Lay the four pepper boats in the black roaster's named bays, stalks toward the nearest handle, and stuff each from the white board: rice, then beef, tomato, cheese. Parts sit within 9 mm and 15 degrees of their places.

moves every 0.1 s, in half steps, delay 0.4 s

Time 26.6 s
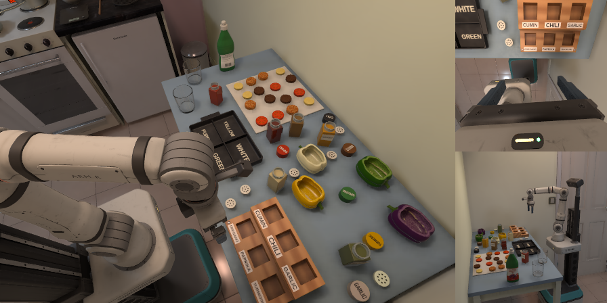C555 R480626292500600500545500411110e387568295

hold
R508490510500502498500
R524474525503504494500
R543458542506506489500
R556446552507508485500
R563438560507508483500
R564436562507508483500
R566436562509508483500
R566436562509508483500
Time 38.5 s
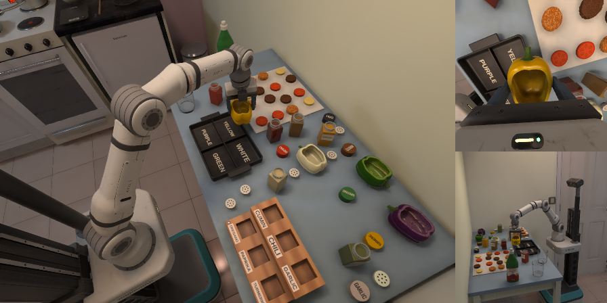C555 R500666413500600500598500519084e441590343

hold
hold
hold
hold
R498522500
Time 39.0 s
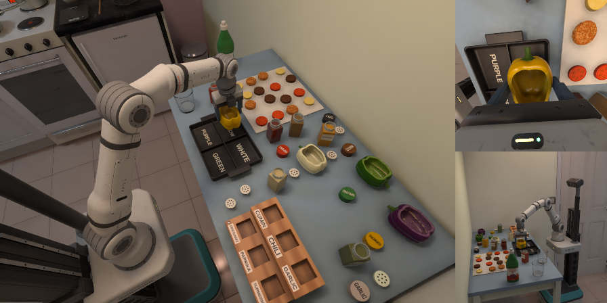C555 R490673413500600500592500539084e435587342

R496546501
R495556503
R498550502
R500538500
R500526498
R500512500
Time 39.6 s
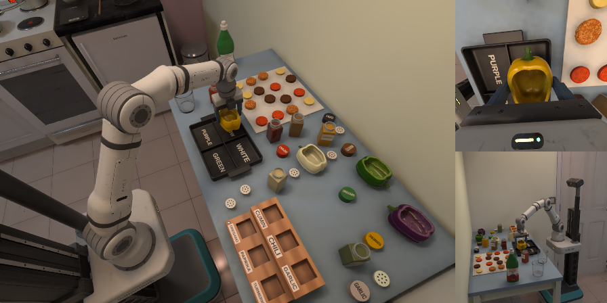C555 R489678413500600500592500538084e436588343

R498502500500500500510
hold
hold
hold
hold
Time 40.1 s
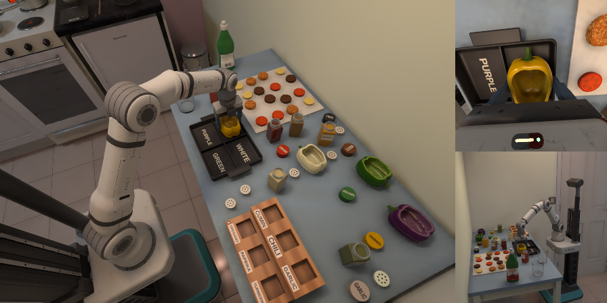C555 R489687413500600500592500538084e438590346

hold
R500496500
R500484498e500482498
R500466498e500464498
R500452500e498452498
R500444500e498452498
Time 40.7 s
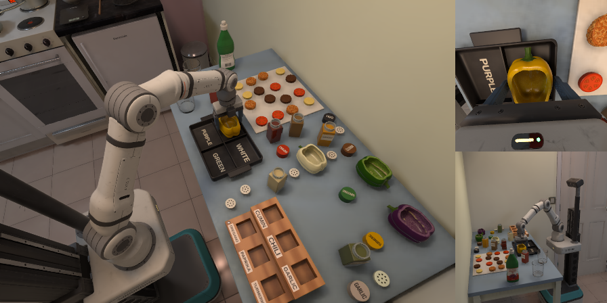C555 R489687413500600499592500538094e438590346

R500444500e496452497
R500450500e498454498
R500458500e500456500
R500460500e500456500
R500468500e502458502
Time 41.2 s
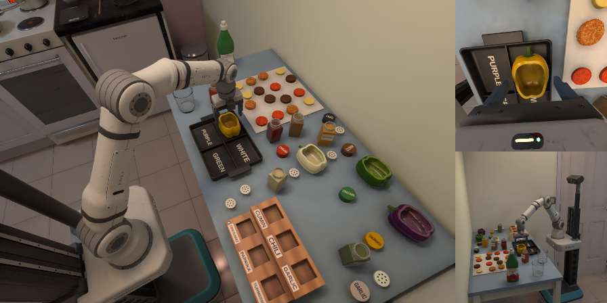C555 R489676413500600500592500538094e437581345

R500480500e502472502
hold
R500500500
hold
hold
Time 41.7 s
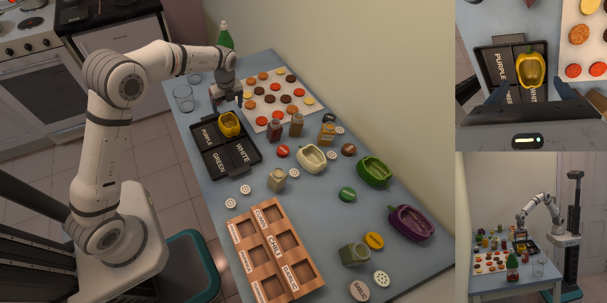C555 R489666413500600500592500538094e437570345

hold
B503500499
B511500496
B520500492
R504502503500500500500 B529500486
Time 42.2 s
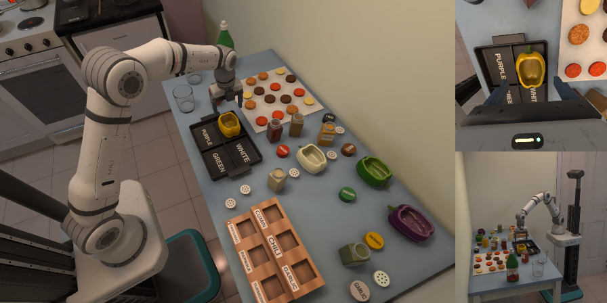C555 R489666413500600500592500538094e438569346

B536499481
B541499478
R502500498 B543498476
B543498477
B541497479
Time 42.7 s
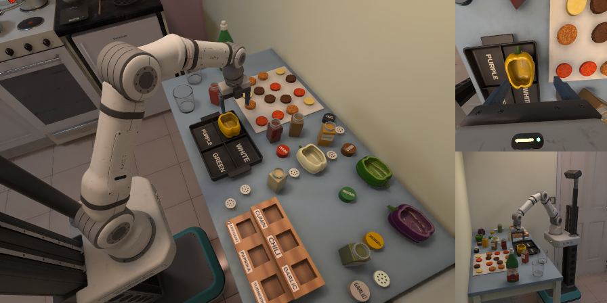C555 R499665416500600500593500537094e445569349

B535497484
B528496489
B519495497
R496498499
hold
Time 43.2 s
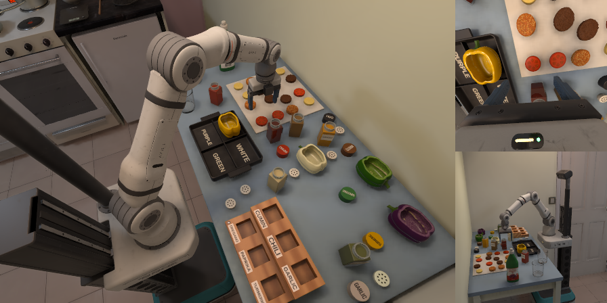C555 R527666418500600500595500530094e468568355

hold
hold
hold
hold
hold
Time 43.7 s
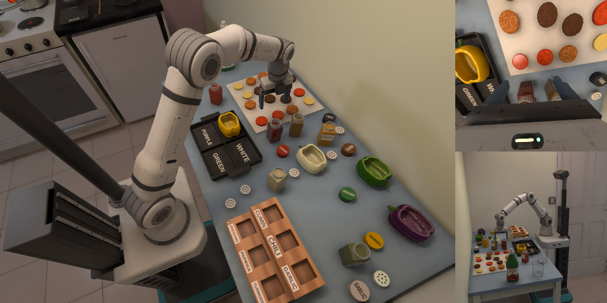C555 R535666418500600500596500528094e477568357

hold
hold
R514494480502498500509 B500500500
R526488456504496501500
R540482432506494501500
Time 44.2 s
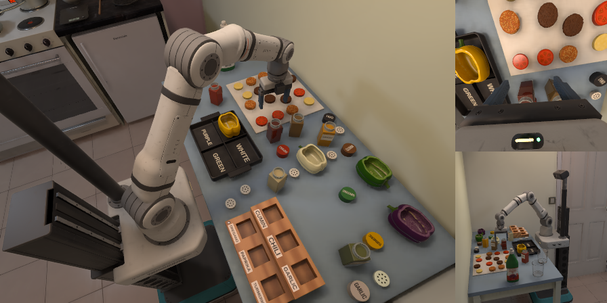C555 R535666419500600500596500529094e477568357

R548484421506492503500
R553488416506490503500
R556494414506490503500
R556498412506492501500
R554502414506492501500
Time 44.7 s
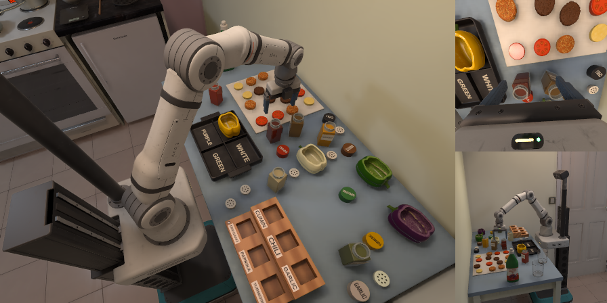C555 R542663407499600503595500532103e479565349

R554510414504492503500
R553516416504492503500
R553522416506492503500
R551524418506492503500
R543528430504492503500
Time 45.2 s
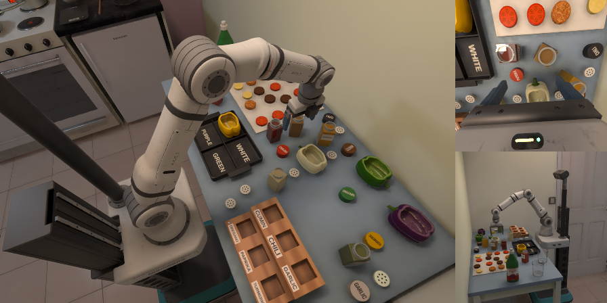C555 R555662386497600508592500539103e483564340

R533528449502494500500
R517520473
hold
R498500500500500500500
hold
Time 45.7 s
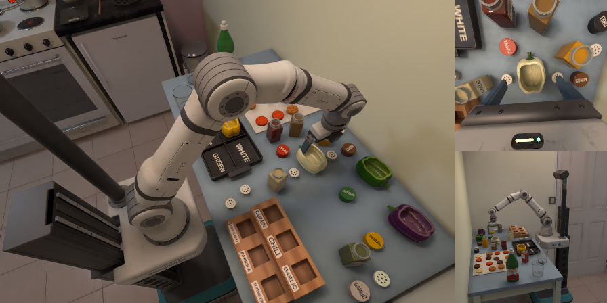C555 R568669366493599512589501546103e493568332

R500500500
hold
hold
R495530503
R493556507500502500500
R493552507
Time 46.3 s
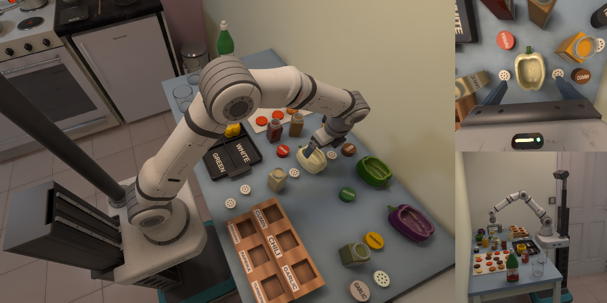C555 R569671364493599512589500546103e495569331

R497528506
R495532503
R497546506500500498497
R499544506
R497526504500500500500
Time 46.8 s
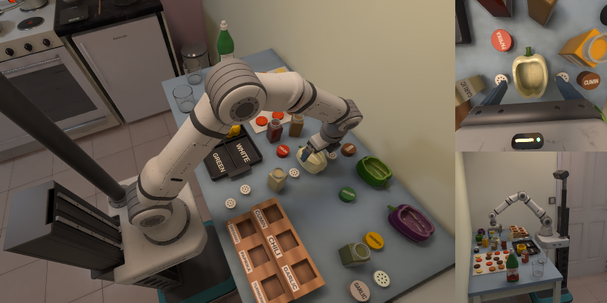C555 R568679365493599512589501546103e497571332

R496510499500500500497
R498504500
R502500500500500500497
hold
R500498500500500500497
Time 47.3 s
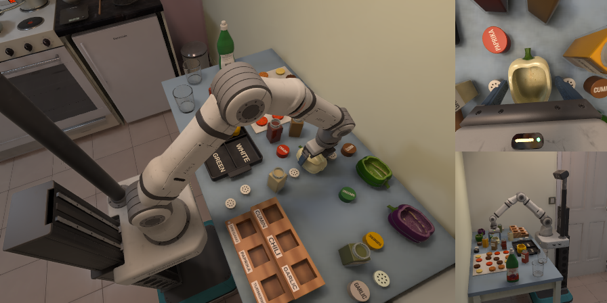C555 R567688366494599512589500546097e500575334

hold
R498500500500500500497
hold
R500498500500500500497
hold
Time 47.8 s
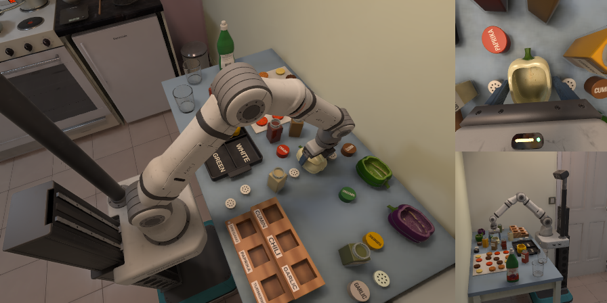C555 R568688366494599512589500546091e500575334

R500500500500500500497
hold
hold
hold
hold
R500480500
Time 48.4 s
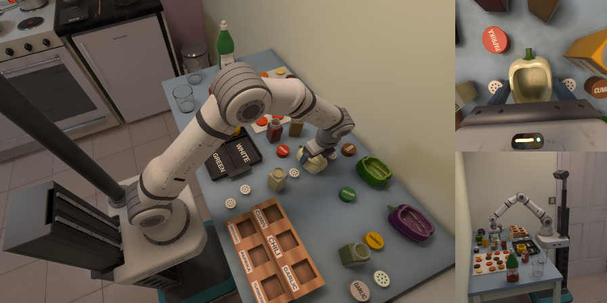C555 R567688366494599512589500546084e500575334

R498462500500502500500
R491450503500514500500
R481452505500526500500
R474456508500534500500
R472462507500538500500
R472468507500540500500
R472468507500540500500
R472468509500540500500
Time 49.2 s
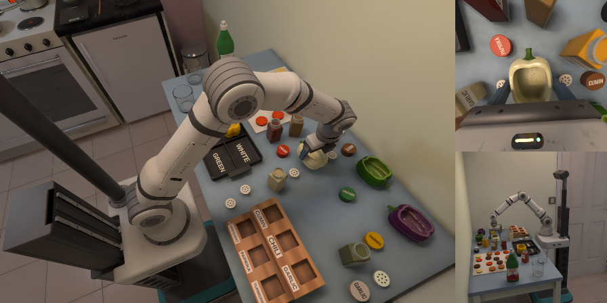C555 R566680367495599513593500537084e495570333

R472468507500538500500
R472468507500538500500
R472468507500538500500
R472468507500540500500
R472468507500540500500
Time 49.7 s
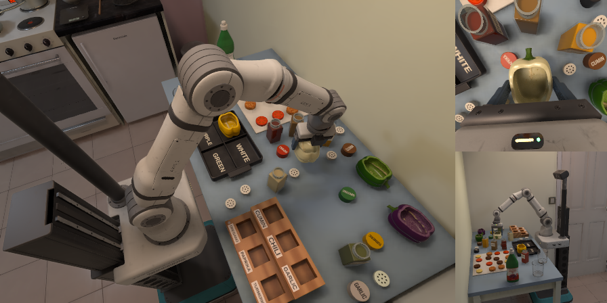C555 R559671369500599514600500503084e486563331

R472470507500540500500
R472470507500538500500
R473470505500538502500
R473470505500540502500
R472472507500540500500
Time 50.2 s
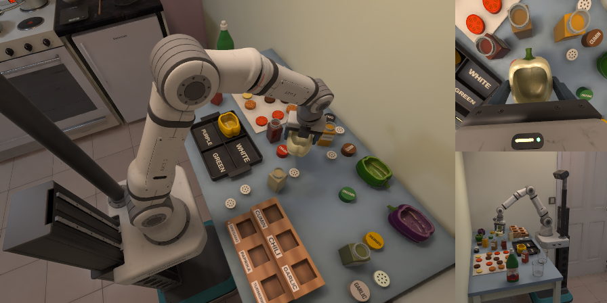C555 R552663371505599513595500468084e476557330

R472476507500540500500
R472478507500540500500
R473480505500540500500
R471488505500538500500
R470492507500538500500
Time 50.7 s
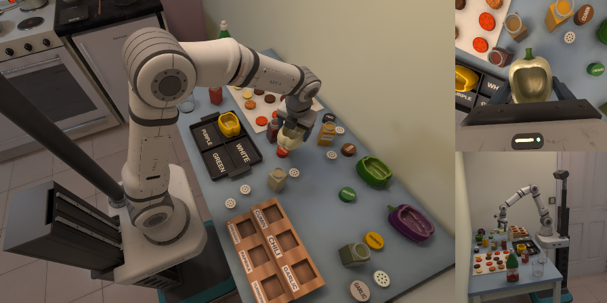C555 R545656373509599511577500437084e467553328

R472498507500540500500
R472498507500540500500
R473498505500540500500
R471498505500540500500
R471500505500540500500
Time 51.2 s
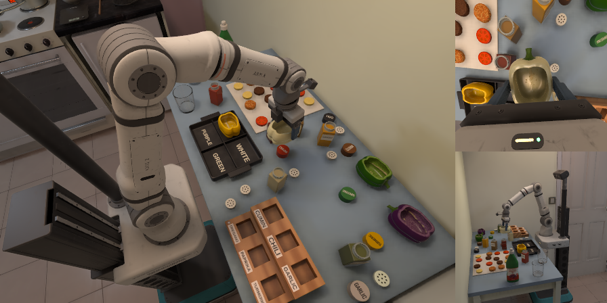C555 R537652374512599507551500414084e460551326

R472500507500538500500
R473500505500538500500
R470500507500540500500
R470504507500540500500
R470510507500540500500
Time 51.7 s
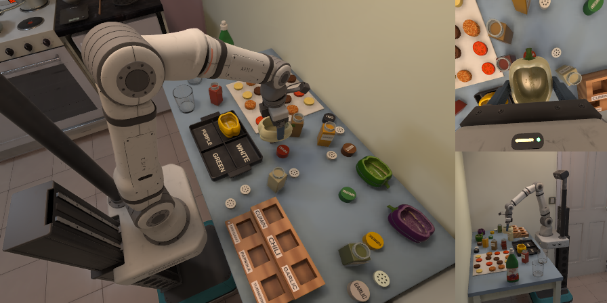C555 R530652376514599502517500401084e456549326

R471518505500540500500
R471522505500538500500
R471522505500538500500
R470524507500540500500
R470524507500540500500
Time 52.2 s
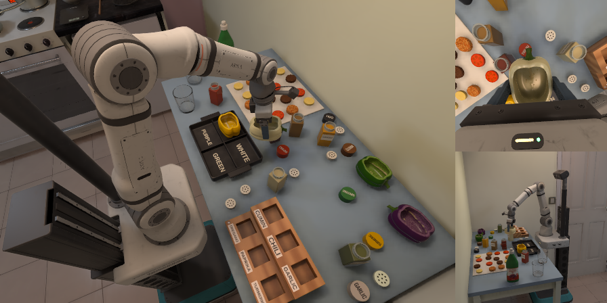C555 R523653378514599497481500402084e453549327

R470524507500540500500
R471524505502540500500
R470524507502540500500
R470522507500538500500
R470524507500538500500
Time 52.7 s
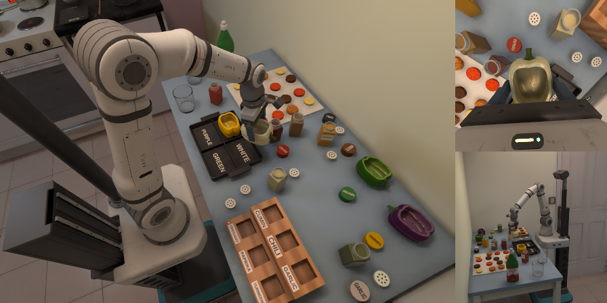C555 R515659380512599492448500414084e453549329

R470524507500540500500
R470526507500538500500
R475528506500534500500
R479530504500526500500
R489520502500516500500
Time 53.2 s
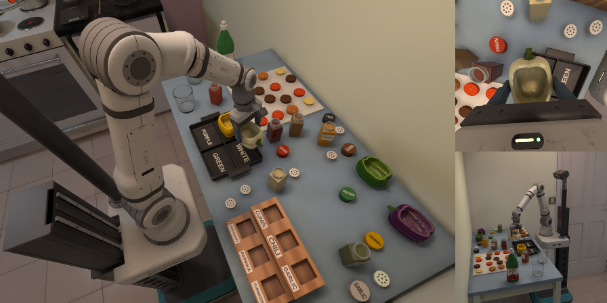C555 R507666381509599489422500438084e453550332

hold
R500498500
hold
hold
hold
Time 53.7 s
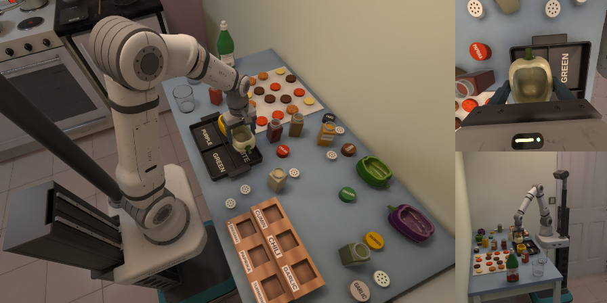C555 R501673383506599487408500461084e455552337

hold
R500520498
R502544498
R502556498
R500550498
R498538498
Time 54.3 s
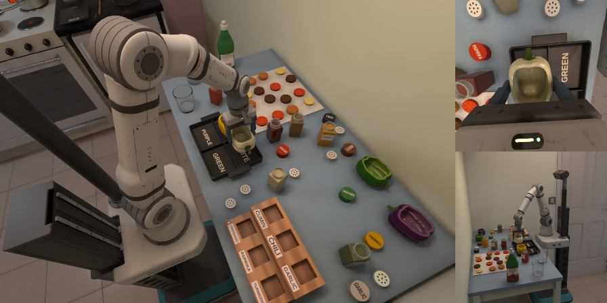C555 R502673383506599487408500461084e455552337

R500524500
R500512500
R500504500500500500510
hold
hold
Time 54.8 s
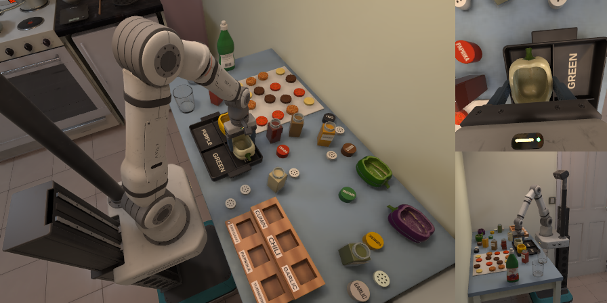C555 R502685382506599487408500461084e460555343

hold
hold
hold
R500464500
R504428499
R521410494
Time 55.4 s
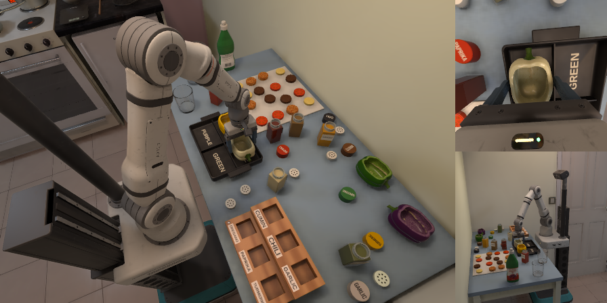C555 R502686382506599487408500461094e461556344

R543418487498500500500
R569428486494500499500
R587440481492498499500
R599460477492498497500
R610484475492498497508
